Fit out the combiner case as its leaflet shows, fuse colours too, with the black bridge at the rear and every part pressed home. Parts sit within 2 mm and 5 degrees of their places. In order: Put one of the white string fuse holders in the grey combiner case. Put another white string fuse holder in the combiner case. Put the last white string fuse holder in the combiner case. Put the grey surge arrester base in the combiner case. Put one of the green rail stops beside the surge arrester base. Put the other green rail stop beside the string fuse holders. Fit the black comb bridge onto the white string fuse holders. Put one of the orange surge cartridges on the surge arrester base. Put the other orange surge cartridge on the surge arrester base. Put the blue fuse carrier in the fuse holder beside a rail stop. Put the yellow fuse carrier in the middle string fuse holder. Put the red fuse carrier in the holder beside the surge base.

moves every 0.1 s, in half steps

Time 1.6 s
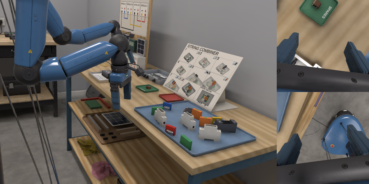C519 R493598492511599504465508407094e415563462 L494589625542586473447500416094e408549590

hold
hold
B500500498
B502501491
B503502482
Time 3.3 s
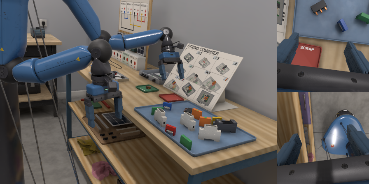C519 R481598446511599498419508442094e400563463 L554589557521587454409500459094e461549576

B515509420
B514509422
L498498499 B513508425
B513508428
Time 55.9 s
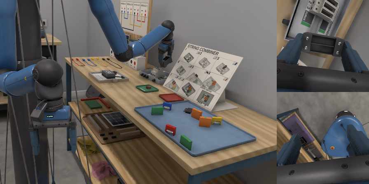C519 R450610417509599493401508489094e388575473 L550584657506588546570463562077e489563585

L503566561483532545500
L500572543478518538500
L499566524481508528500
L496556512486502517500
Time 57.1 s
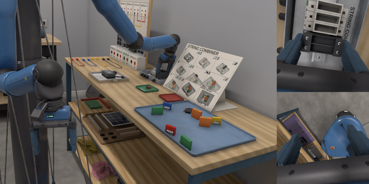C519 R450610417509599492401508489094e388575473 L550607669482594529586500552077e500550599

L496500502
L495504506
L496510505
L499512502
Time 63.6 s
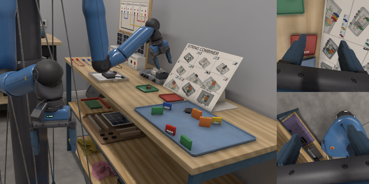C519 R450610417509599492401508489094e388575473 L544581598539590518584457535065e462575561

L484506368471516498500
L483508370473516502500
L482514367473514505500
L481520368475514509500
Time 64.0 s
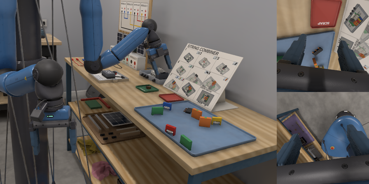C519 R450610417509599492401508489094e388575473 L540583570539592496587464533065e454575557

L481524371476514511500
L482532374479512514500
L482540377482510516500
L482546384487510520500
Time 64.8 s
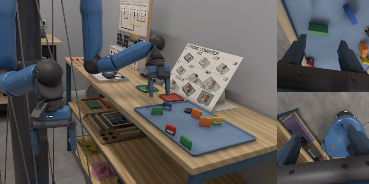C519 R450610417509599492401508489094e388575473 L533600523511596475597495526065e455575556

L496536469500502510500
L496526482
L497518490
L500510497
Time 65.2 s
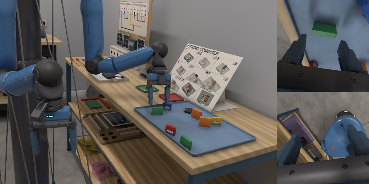C519 R450610417509599492401508489094e388575473 L532607518507597475597500525065e456575556

hold
hold
L502514497
L504530495
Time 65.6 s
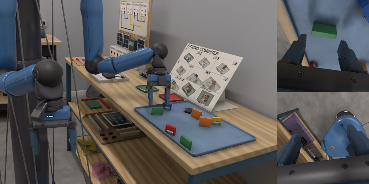C519 R450610417509599492401508489094e388575473 L533608518507597475597500525065e456575556

L502534494
L501530496
L501522496
L500514497
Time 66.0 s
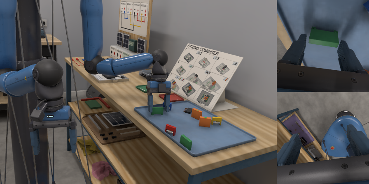C519 R450610417509599492401508489094e388575473 L533615517507597475597500525065e455575556

hold
hold
L500500500499500502475
hold
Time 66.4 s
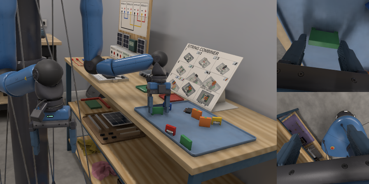C519 R450610417509599492401508489094e388575473 L533616517506597475597500525065e455575556

L500500500500500500500
hold
hold
hold
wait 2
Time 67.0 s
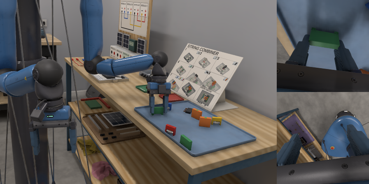C519 R450610417509599492401508489094e388575473 L533616517506597475597500525051e455575556

L500484503
L502468507498500496500
L507454521497500488500
L508446539496500479500
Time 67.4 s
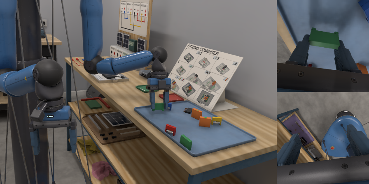C519 R450610417509599492401508489094e388575473 L534610519510596474597496525051e454575556

L511444570496500469500
L516452596500498464500
L517464615506498477500
L515476624510498490500
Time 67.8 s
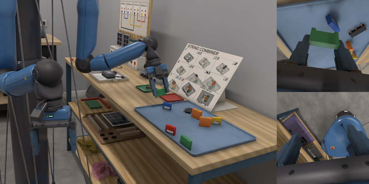C519 R449610417509599492401508489094e388575473 L536599538530591473594476525051e445575557

L514486628511496499500
L514492631512496501500
L514494631513494503500
L512494631510492503500
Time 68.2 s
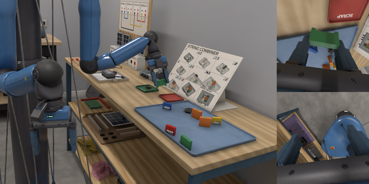C519 R450610417509599493401508489094e388575473 L539597566532593482593474526051e451575556

L509494631508490503500
L507496630508486503500
L509498631508484503500
L507500630505484504500
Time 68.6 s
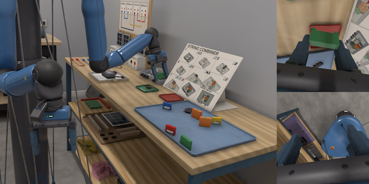C519 R450610417509599493401508489094e388575473 L541596595531594489591474533051e462575563

L507502630505484504500
L509502631505486504500
L514504631503486502500
L519508629503488502500
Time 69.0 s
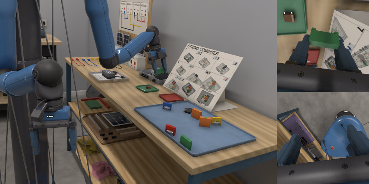C519 R450610417509599493401508489094e388575473 L542596623530595494587475543051e472571575

L528514623500490503500
L537518618499490504500
L539522596491492511500
L537526572482496516500
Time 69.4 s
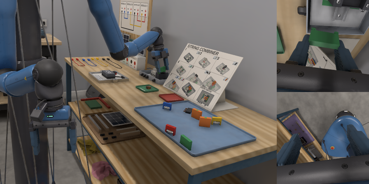C519 R450610417509599493401508489094e388575473 L549600647526596492585481549051e483562593

L532528556481498518500
L527530544483498515500
L521532532486498512500
L512530520491500508500
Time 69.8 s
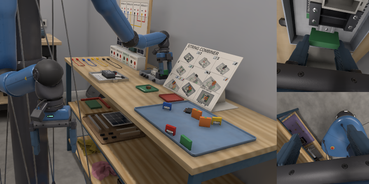C519 R450610417509599492401508489094e388575473 L555607658515597479586498551051e495546608

L504524511
L501516506
L500508503
L499504502
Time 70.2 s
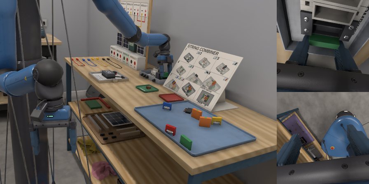C519 R450610417509599492401508489094e388575473 L555611659514597478586499551051e497542611

hold
L500500500
hold
L500500500
L498504503500498503500
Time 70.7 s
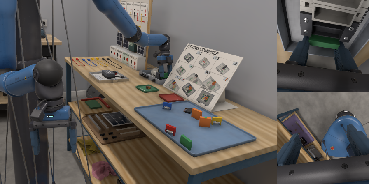C519 R450610417509599492401508489094e388575473 L555612660514597478586500551051e497542611

L497508508
L499510504
L499512502
L500514500
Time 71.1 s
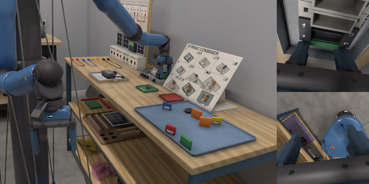C519 R450610417509599492401508489094e388575473 L555614660513597478585501552051e498540613

L500516500502500501500
L498520499
L498526499
L498534499
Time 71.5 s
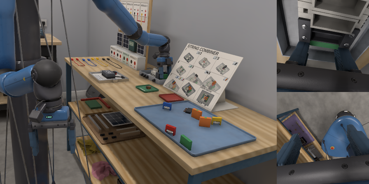C519 R449610416509599493401508489094e388575473 L555615660513597480585500552051e499539613

L498538499498500503500
hold
L500532500
L500522500500500503500
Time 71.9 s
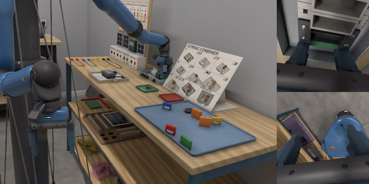C519 R449611416509599493401508489094e388575473 L555615660513597479585500552051e500536615

L500510500
L500500500500500500500
L500494500
hold
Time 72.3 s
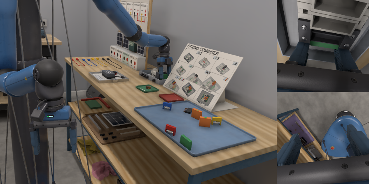C519 R450610417509599492401508489094e388575473 L555615660513597478585500552051e498541612

hold
L500496500500500500510
L500498500
hold
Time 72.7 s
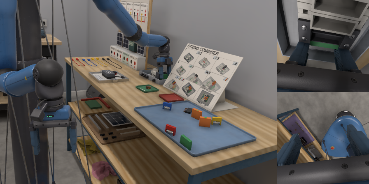C519 R450610417509599492401508489094e388575473 L555615660513597478586500552056e498540613

hold
hold
hold
hold
L500486500
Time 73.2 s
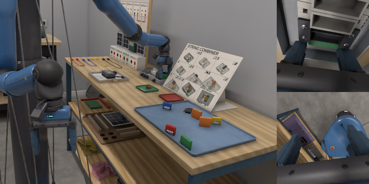C519 R450610417509599492401508489094e388575473 L555614660513597478586500552061e498540613

L500468500504500498500
L502448504512500491500
L503432502517502485504
L505412504523502480500
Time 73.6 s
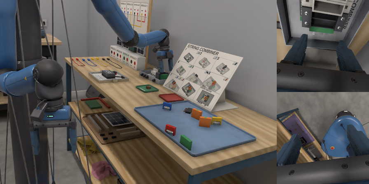C519 R450610417509599492401508489094e388575473 L555601661520597488585488551061e494548607

L504398501526500477500
L502400491519502482500
L502408478509506492500
L502430458504510495500
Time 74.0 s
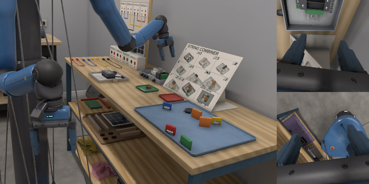C519 R450610417509599492401508489094e388575473 L556580658531595500584473546065e490554602

L502454436502514494500
L500474409503520492500
L498482389506526489500
L498488376507528488500
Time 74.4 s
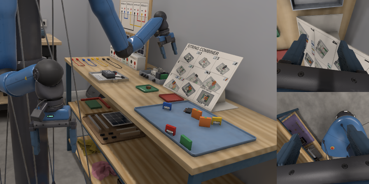C519 R450610417508599492401508489094e388575473 L556575638537593498589465531065e487561592

L499492372507528488500
L499496372507528488500
L500496373508528486500
L499496372508526486500
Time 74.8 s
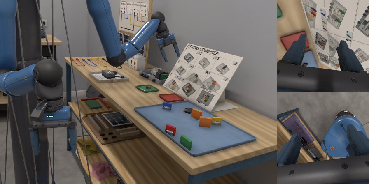C519 R450610417509599492401508489094e388575472 L556573610545589497589455510065e479569577

L499498372508526486500
L500498370510526485500
L500496370510524485500
L499496372510524485500
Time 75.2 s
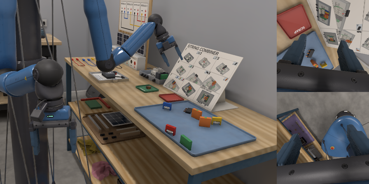C519 R450610417509599492401508489094e388575473 L556572582554584495583446490065e468574564

L497498374508524486500
L499500372508524486500
L499498372510522487500
L497498374510522490500
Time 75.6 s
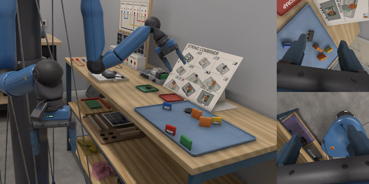C519 R450610417509599492401508489094e388575473 L555572554561579491575440472065e458575557

L496500372510520490500
L497500371509520492500
L497502371511520493500
L497502374514520495500
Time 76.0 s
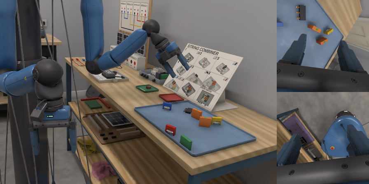C519 R450610417509599492401508489094e388575473 L555572526564576489566439456065e457575555

L497502374514520498500
L497502374516518500500
L496502375517518501500
L495502374520518500500
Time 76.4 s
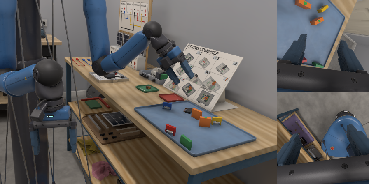C519 R450610417509599492401508489094e388575473 L554573498562578491559446440065e466574547

L495504374522518502500
L495504377522520502500
L494504378523520503500
L493506385522518504500
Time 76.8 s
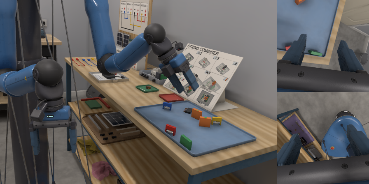C519 R450610417509599492401508489094e388575473 L553574471560580497550459424065e475568530

L496510395522516504500
L498522415518514504500
L498534435515510504500
L500558462518506509500
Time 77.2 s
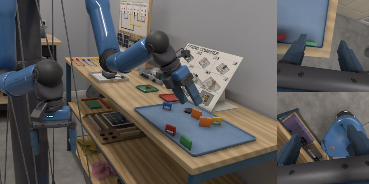C519 R450610417509599492401508489094e388575473 L553580454557582503544473414065e479561516

L502578484523504513500
L502586497525504517500
L502580504526502518500
L502566507520500513500
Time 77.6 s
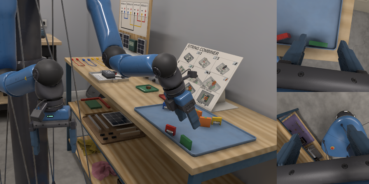C519 R450610417509599492401508489094e388575473 L553598453547586519545496411065e482556510

L501550506512500507500
L499534504
L500520503502500501500
hold
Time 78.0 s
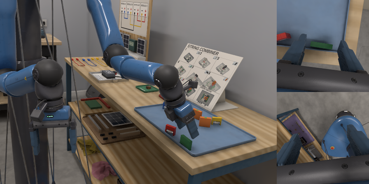C519 R450610417509599492401508489094e388575473 L553605454545586523545500411065e484554508

hold
L500500500
hold
L500502500
L503508502
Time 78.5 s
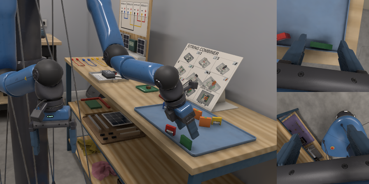C519 R450610417509599492401508489094e388575473 L554605454545587522545500411065e484554508

L506518505
L509524505
L509522505
L506516502
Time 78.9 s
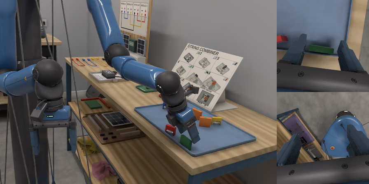C519 R450610417509599492401508489094e388575473 L555610455545587523545500411065e485554508

L503510502
L502504501
hold
hold
L498498499500500500475
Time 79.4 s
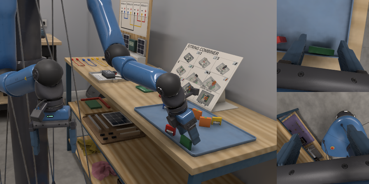C519 R450610417509599492401508489094e388575473 L556611455545587523545500411065e485554508

hold
L500500500
hold
hold
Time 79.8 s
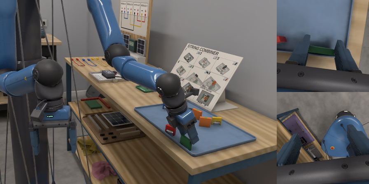C519 R450610417509599492401508489094e388575473 L556611455545587523545500411051e485554508

hold
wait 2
L500484500
L499466502
L499446502
